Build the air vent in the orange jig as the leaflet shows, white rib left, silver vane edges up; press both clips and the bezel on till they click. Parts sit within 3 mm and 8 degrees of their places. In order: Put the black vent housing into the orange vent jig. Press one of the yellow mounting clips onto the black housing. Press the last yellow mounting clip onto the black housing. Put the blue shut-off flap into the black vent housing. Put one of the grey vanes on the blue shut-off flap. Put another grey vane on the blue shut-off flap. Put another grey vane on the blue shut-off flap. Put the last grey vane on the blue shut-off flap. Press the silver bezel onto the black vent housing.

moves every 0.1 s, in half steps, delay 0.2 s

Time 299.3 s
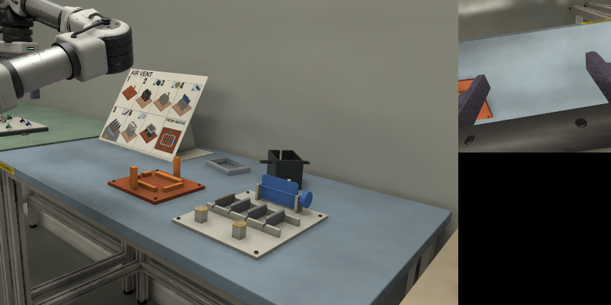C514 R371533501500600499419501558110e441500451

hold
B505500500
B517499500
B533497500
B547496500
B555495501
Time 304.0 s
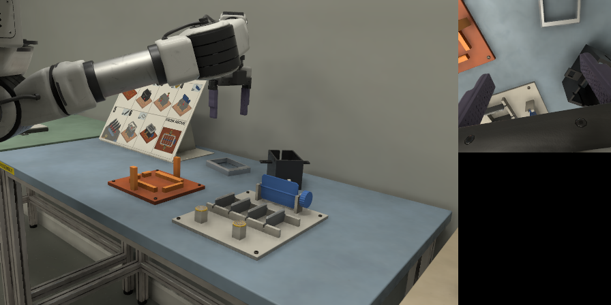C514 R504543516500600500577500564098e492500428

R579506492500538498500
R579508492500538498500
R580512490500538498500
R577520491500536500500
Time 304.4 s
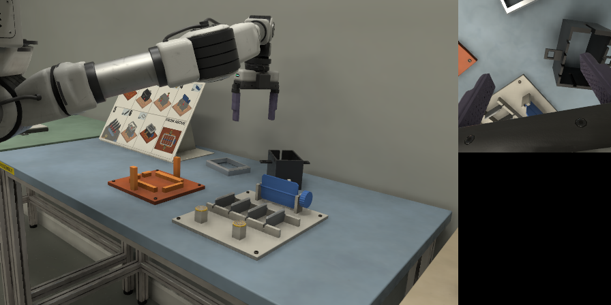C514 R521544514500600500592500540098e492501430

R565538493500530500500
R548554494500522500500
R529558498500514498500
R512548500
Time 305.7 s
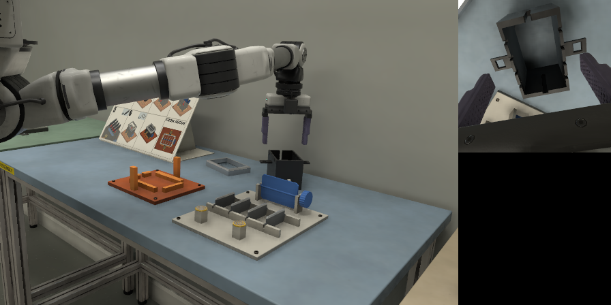C514 R540559512500600500600500509098e493509435

R500536500
R500526500
R500514500
hold
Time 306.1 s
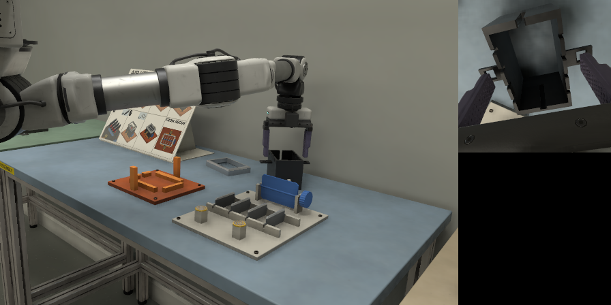C514 R541568512500600500600500509098e494514435

hold
hold
R500500500500500500460
R500500500500500500460
R500500500500500500460
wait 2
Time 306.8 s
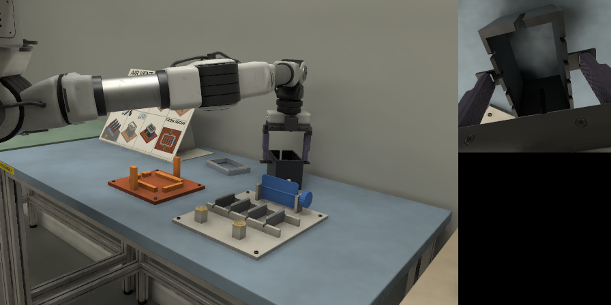C514 R541570512500600500600500509098e494514434

R500500500500500500460
R500500500500500500460
R500500500500500500490
R500488500500500500490
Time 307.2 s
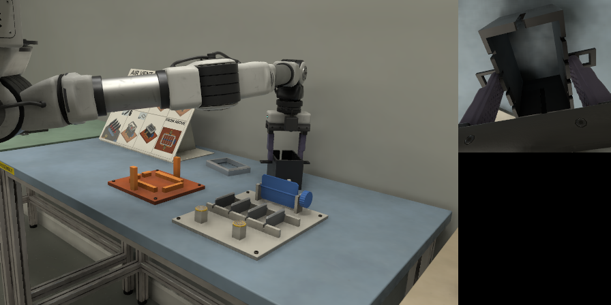C514 R541570512500600500600500509072e494514434

R500466500500500500490
R496438499500504500500
R490410498500508500500
R476408495500518500500
R463426492500528500500
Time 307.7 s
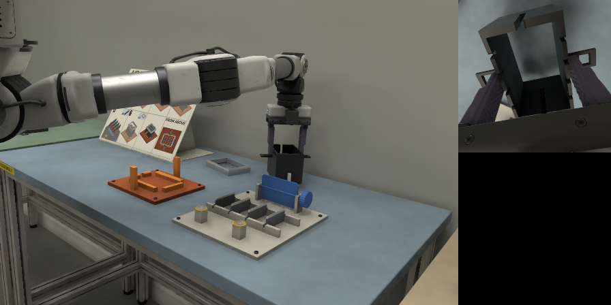C514 R541563512500600500600500508072e493511435

R455452489500536500500
R453472488500538502500
R451484490500538502500
R451490490500538502500
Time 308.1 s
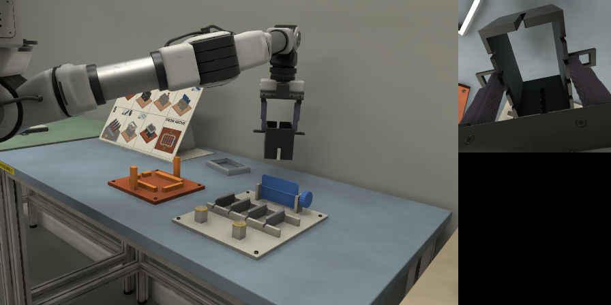C514 R534548510501600500599499490072e493503431

R453494490500538500500
R453498490500538500500
R453500490500538500500
R451498490500538502500
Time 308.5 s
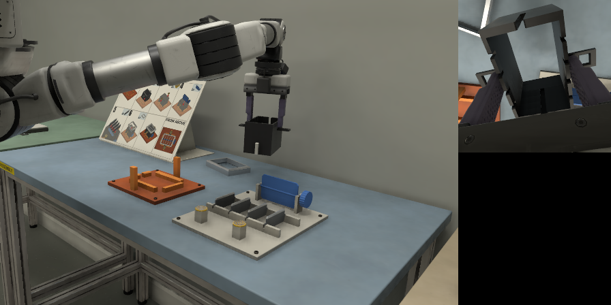C514 R524546508500600500593500463072e493499424

R451498490500538502500
R453498488500538500500
R451498490500538500500
R451498490502538500500
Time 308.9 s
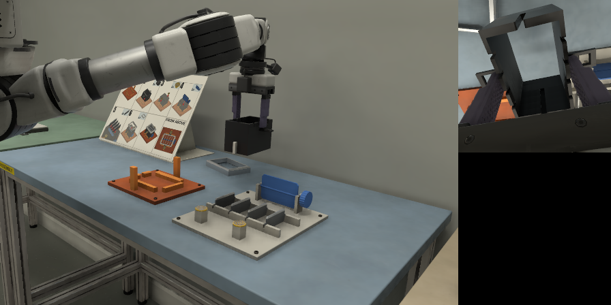C514 R514546506500600500579500438072e493497419

R453498490500538500500
R453498490500538502500
R451498490500538502500e501502486
R451500488500538500500e505512485
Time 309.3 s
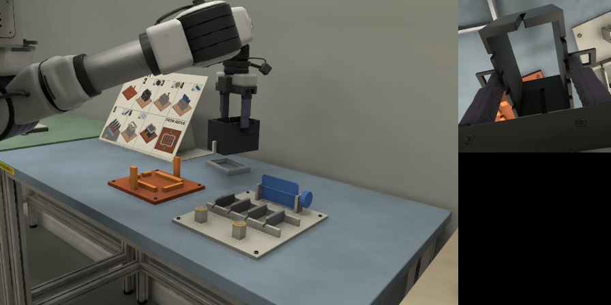C514 R504546503501600500559500419072e492493414

R453500488500538500500
R453498490500538502500e498494489
R451498490500538502500e502506490
R451500490500538500500e504510493
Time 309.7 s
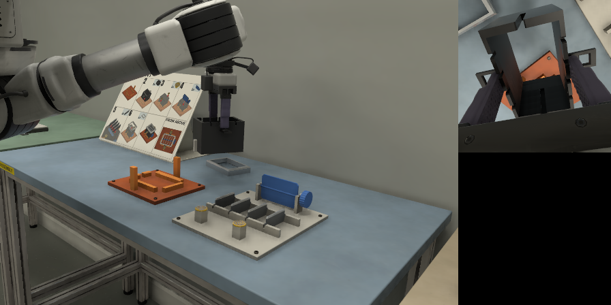C514 R494546501501600500534500406072e492493411

R453500490500538500500
R453498490500538502500e497494493
R451498490500538502500e503508496
R451500490500538500500e505512497
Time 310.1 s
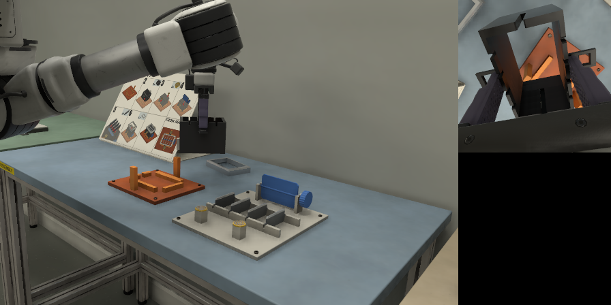C514 R484546499500600500507500400072e492493409

R451500490500538500500e499496496
R453498488500538502500e496492497
R451498490500538502500e502504500
R451500490500538500500e504508503
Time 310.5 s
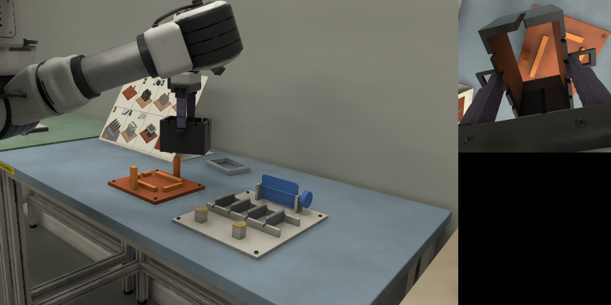C514 R474546497500600500479500402072e492494409

R453506490500538500500e500498502
R453514490500538500500
R457530491500534502500
R463550492500528502500
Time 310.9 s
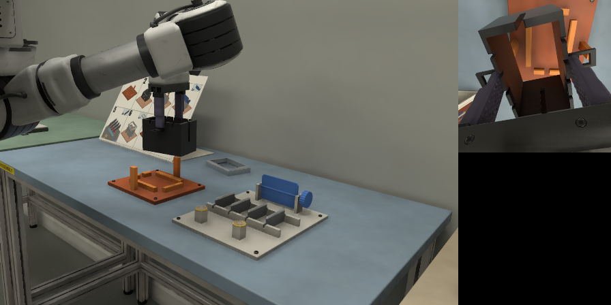C514 R463547494500600500453500412072e492494409

R476558495500520500500
R488554498
R496538499
hold
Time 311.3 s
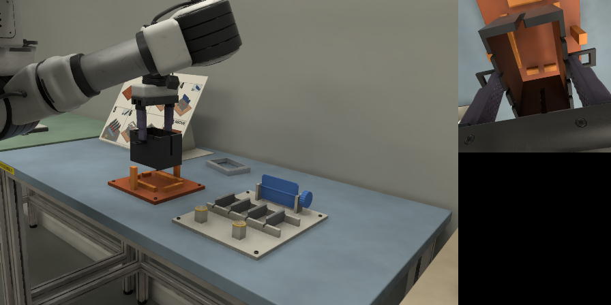C514 R456556493500600500436500423072e492493410

hold
hold
hold
R505506497
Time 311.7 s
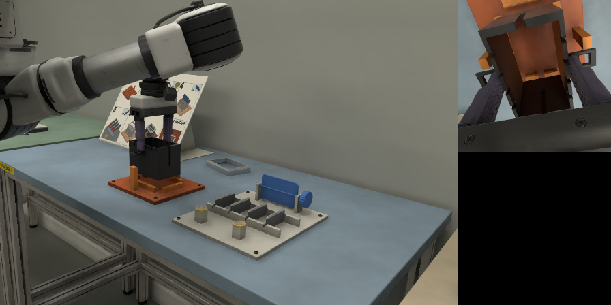C514 R456561493500600500435500424072e492495411

R510512492500502502500
R507518493
R503520496500500500500
R500520500
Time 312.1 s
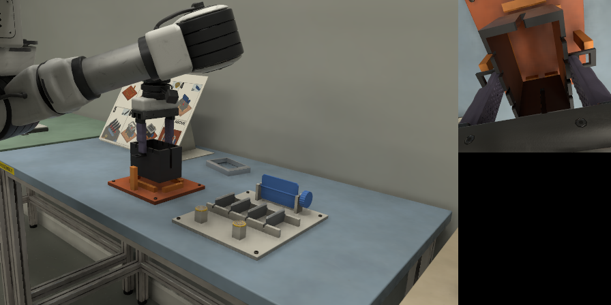C514 R457562492499600500434499424072e492495410

R500518500
R500514500
R500512500
R500508500
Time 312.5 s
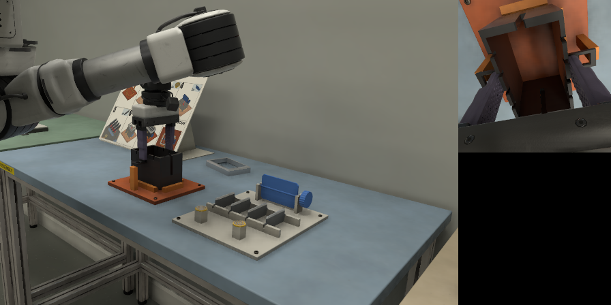C514 R457567492500600500435500424072e493497410

hold
hold
R500500500500500500500
hold
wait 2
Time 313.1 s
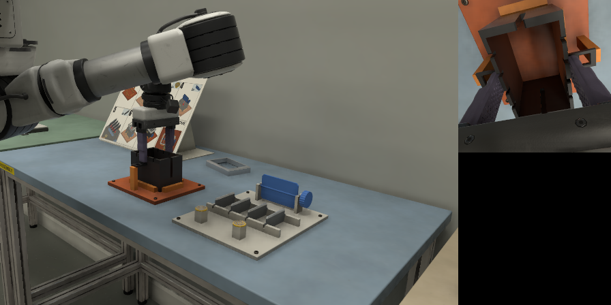C514 R457568492500600499435499424072e493498410

R500500500500500500516
hold
hold
hold
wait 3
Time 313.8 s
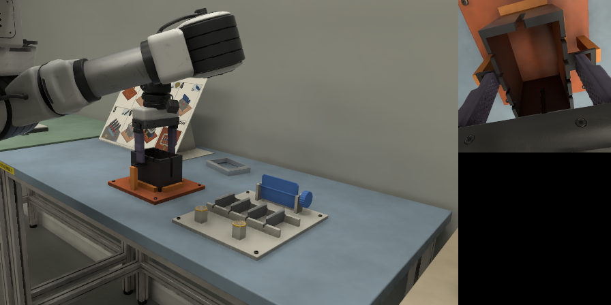C514 R457568492500600499435499424088e493498410

hold
R500480500502500500500
R500458498
R505440487502492500500
R513438476500482500500
R519460465500472500500
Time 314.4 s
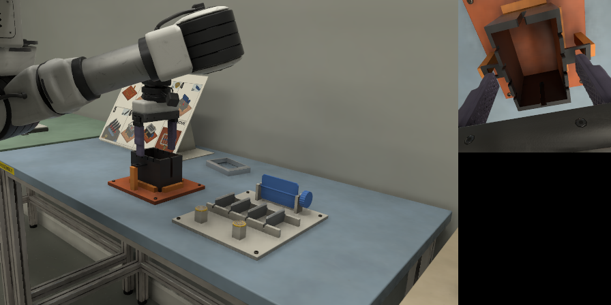C514 R457562491500600500435500424088e493496409

R525486458500466500460
R528504455498464500460
R528506455498462498460
R528508455500462498460e499534447
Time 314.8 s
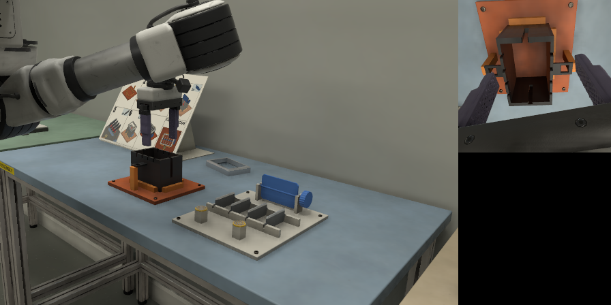C514 R461555484499600500453500412088e491495400

R528508455500462500473
R528508453500464500500
R528508453498464500500
R528508455498462500500
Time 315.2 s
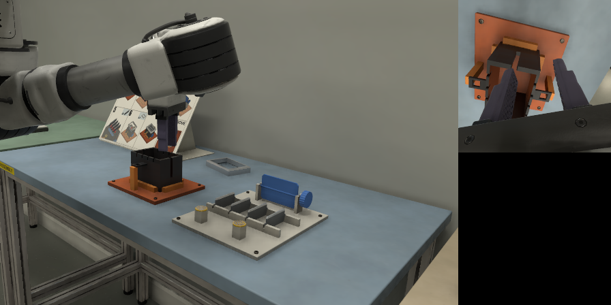C514 R467557474499600500479500402042e491502389

R526508454498462500500
R528508455500462500500
R528506453500464500500
R528506453500464498500
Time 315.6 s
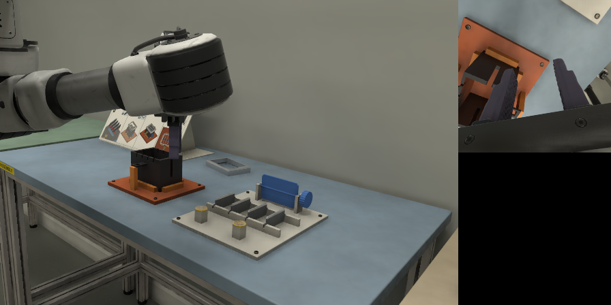C514 R472558465499600500506500400042e489507378

R528508455500462498500
R528508455498462500500
R528508455498462500500e474508458
R526506452498462500500e467494450
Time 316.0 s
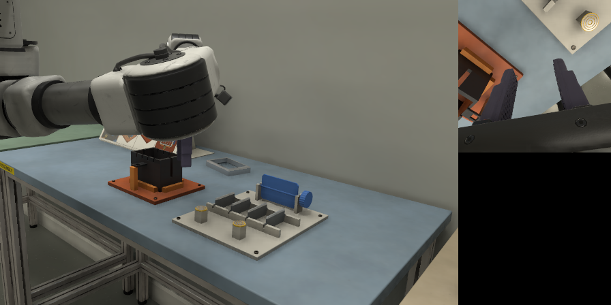C514 R478560455500600500532500405042e484513367

R526508452500462500500e466500454
R526512454500464500500
R528518455500464500500
R527532459498466498500
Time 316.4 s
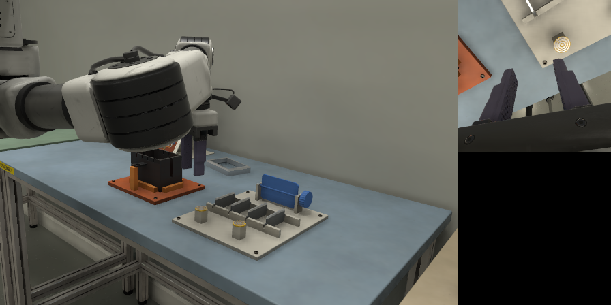C514 R484561445499600500557500418042e478514357

R522546464498470498500
R513552476500480500500
R506546489500490500500
R503528496
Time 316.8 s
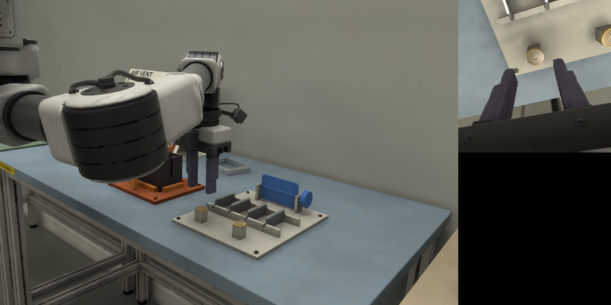C514 R489569437500600500574500433042e473521350

R500510500
hold
hold
R497514504
R494526507
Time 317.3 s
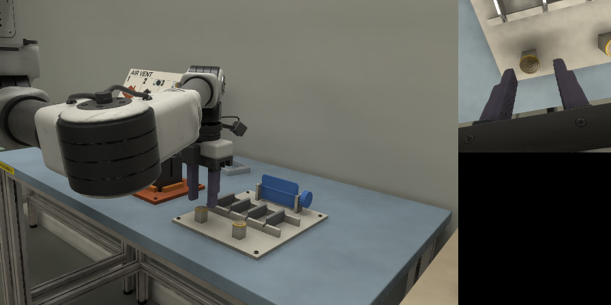C514 R489574437500600500576500435042e472524349

R494530507502500500500
R497524504
R500514500
hold
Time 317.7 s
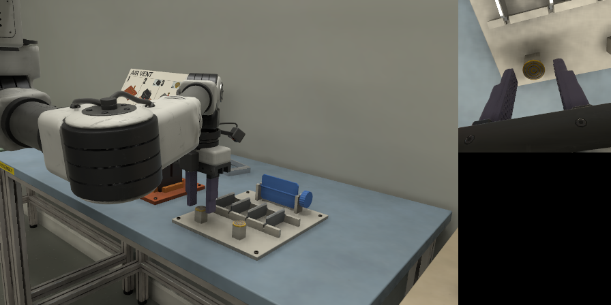C514 R488578438500600500576500435042e472526349

hold
R500500500500500500460
R500500500500500500460
R500500500500500500460
hold
R500500500500500500471
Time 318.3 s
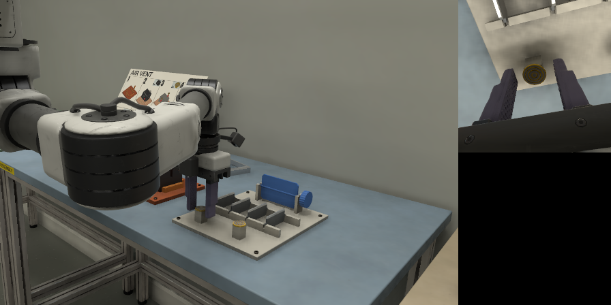C514 R488580438500600501576501435042e472527349

hold
R500496500
R500478500
R500454502
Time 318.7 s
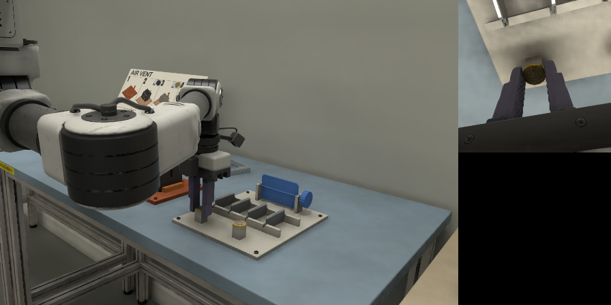C514 R488580438500600501576501435024e472527349

R496426507
R492408521e520454524
R484416550e539454549
R474438578
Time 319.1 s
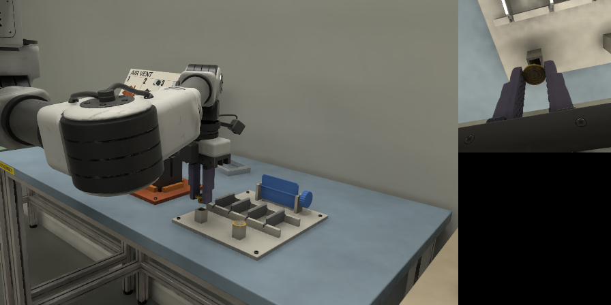C514 R488571438500600501576500435024e472522350

R466466597
R462488605
R461498608
R463500609
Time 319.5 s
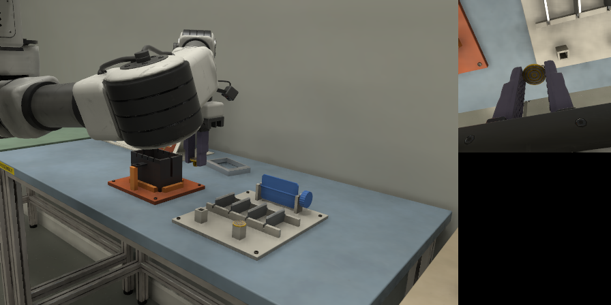C514 R483557452500600500576500435024e482513363

R461500608
R462500607
R462498607500500500500
R464500605e515494617
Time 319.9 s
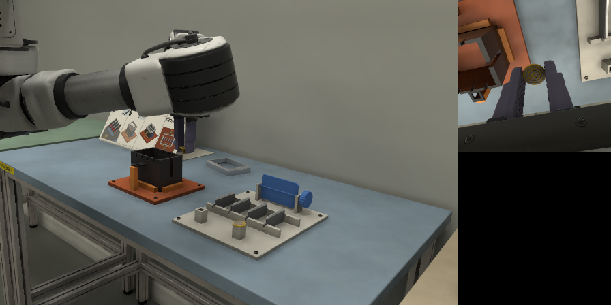C514 R475557475500600500576500435024e492508387

R467514593
R472530576
R485540546
R494542517
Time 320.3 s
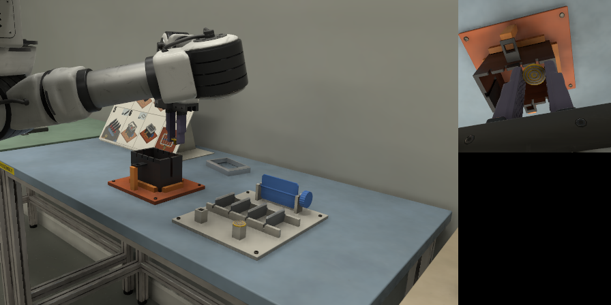C514 R468558496500600499576499435024e495506411

R500528502
hold
hold
hold
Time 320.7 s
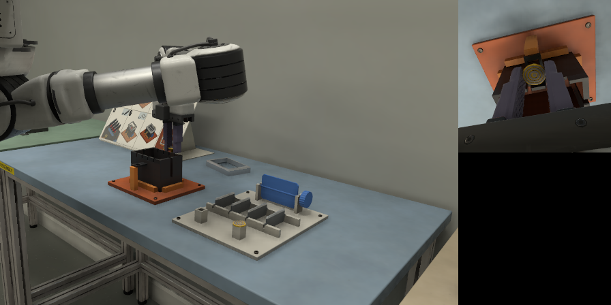C514 R466565502500600500576500435024e496509417

hold
R500504500
R500508500
R500512500
R500512500
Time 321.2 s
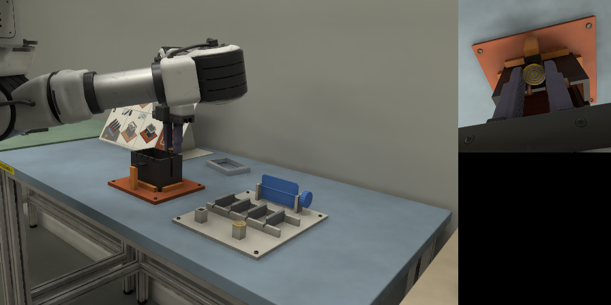C514 R466566502500600500576500435024e496509417

R500512500
R500512500
R500512500
R500512500
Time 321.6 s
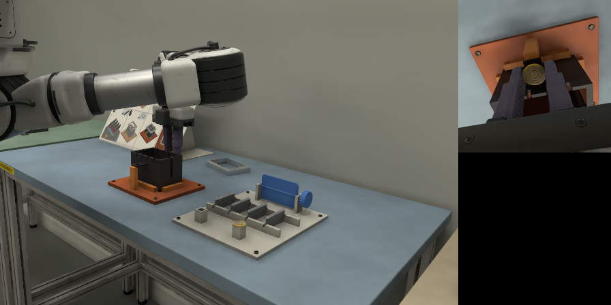C514 R466569502500600500576500435024e496510417

R500512500
R500512500
R500516500
R500520500
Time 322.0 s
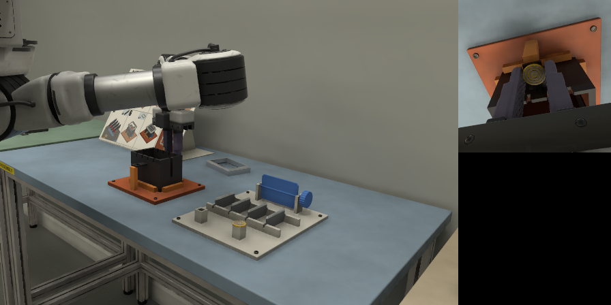C514 R466570502501600500576500435024e496511417

R500526500
R500528498
R502502500
R500502500
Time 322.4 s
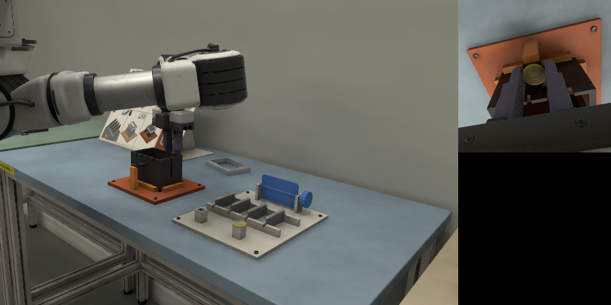C514 R466570502501600501576500435024e496511417

hold
hold
hold
R500502500
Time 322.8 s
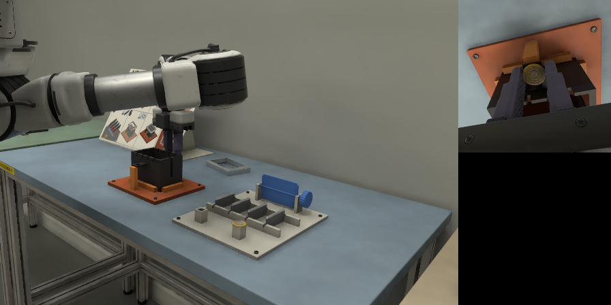C514 R466570502501600500576500435024e496511417

R500502500500498502519
hold
hold
hold
hold
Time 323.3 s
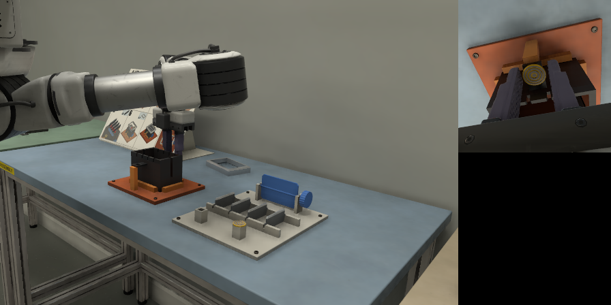C514 R466571502500600500576500435037e496511417

hold
hold
R500500498
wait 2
R500496500
R500480500
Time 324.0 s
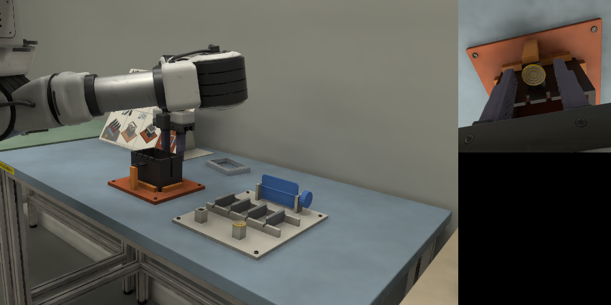C514 R466571502500600500576500435043e496511417

R500458498
R510440482
R521436457
R534458432
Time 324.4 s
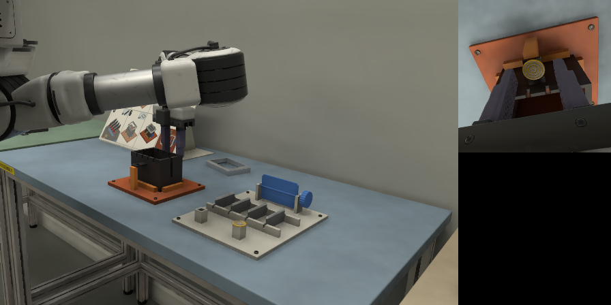C514 R466567502500600500576500435043e496509417

R544486413
R550504406
R550508404
R550508404e477522393
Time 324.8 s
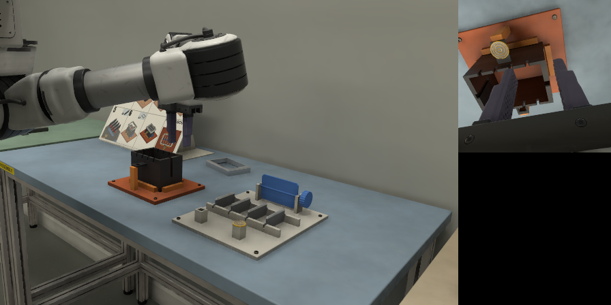C514 R472558489500600500576500435043e495506402

R551506402e470524398
R551506402498502498500e464522399
R550508404
R550508404
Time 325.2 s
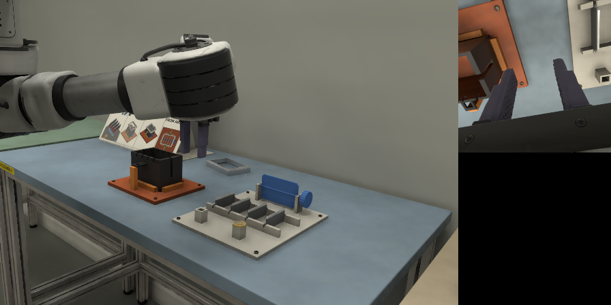C514 R483559469499600500576501435043e490510379

R548508404
R548506404500500500500
R550506404
R551510402
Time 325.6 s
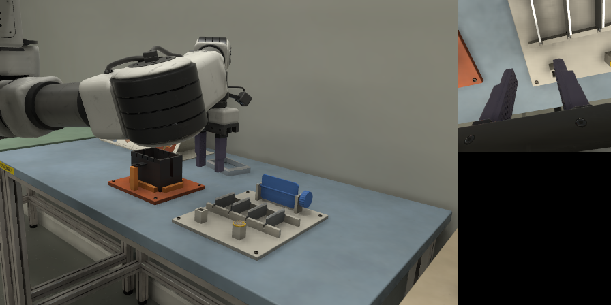C514 R493561449500600500576500435043e480514360

R548516406
R538532424
R527548446
R516552471
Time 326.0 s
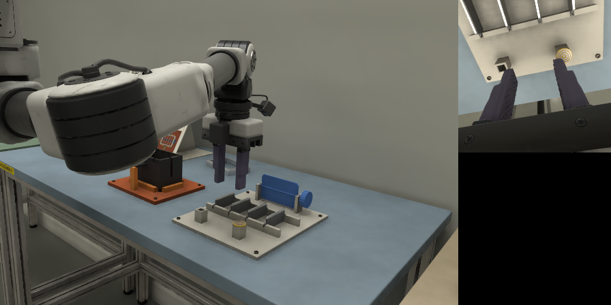C514 R503563429500600501576501435043e469518346

R507546487
R501528496
hold
hold
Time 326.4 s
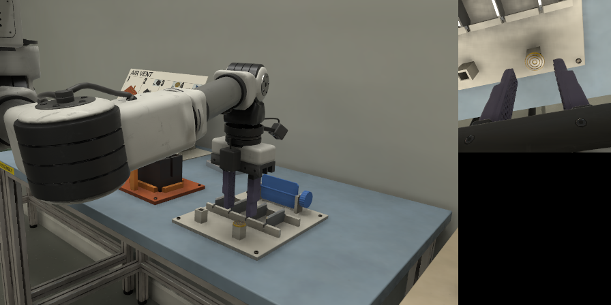C514 R507573422500600501576501435043e465524342

hold
R500514502
R502528502
R502532502e500524500
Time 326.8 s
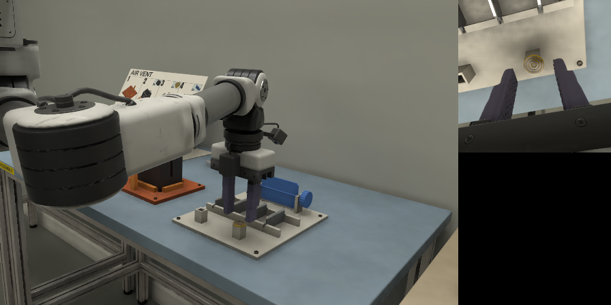C514 R507574421500600501576500435043e464525342

R500524500
R498514500
hold
hold
